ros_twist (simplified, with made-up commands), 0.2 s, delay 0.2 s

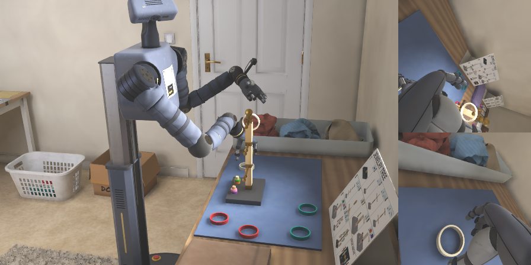R 391 237 72, 0 -1 -100, 73 68 -1, 57, tips 15 -2 124, 15 97 125, 6 44 74, -10 40 66, -21 39 59. L 429 258 377, 18 -97 15, -71 -2 71, 86, tips 15 4 124, 24 -97 126, 7 -98 125, -10 -40 66, -22 -39 60. Base. Camera 655 -1616 892, -24 91 -35, 97 24 -4

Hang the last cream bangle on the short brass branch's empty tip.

right_twist: {linear: {x: 0.000, y: 0.000, z: 0.000}, angular: {x: 0.00, y: 0.00, z: 0.00}}
right_gripper: {position: 0.058}
right_thumb: {thumb_x: 0.000, thumb_y: 0.000, thumb_z: 0.000}
right_index: {index_x: 0.000, index_y: 0.000, index_z: 0.000}
right_middle: {middle_x: 0.000, middle_y: 0.000, middle_z: 0.000}
right_ring: {ring_x: 0.000, ring_y: 0.000, ring_z: 0.000}
right_little: {little_x: 0.000, little_y: 0.000, little_z: 0.000}
left_twist: {linear: {x: 0.000, y: 0.000, z: 0.000}, angular: {x: 0.00, y: 0.00, z: 0.00}}
left_gripper: {position: 0.086}
left_thumb: {thumb_x: 0.000, thumb_y: 0.000, thumb_z: 0.000}
left_index: {index_x: 0.000, index_y: 0.000, index_z: 0.000}
left_middle: {middle_x: 0.000, middle_y: 0.000, middle_z: 0.000}
left_ring: {ring_x: 0.000, ring_y: 0.000, ring_z: 0.000}
left_little: {little_x: 0.000, little_y: 0.000, little_z: 0.000}
cmd_vel: {linear: {x: 0.000, y: 0.000}, angular: {z: 0.00}}
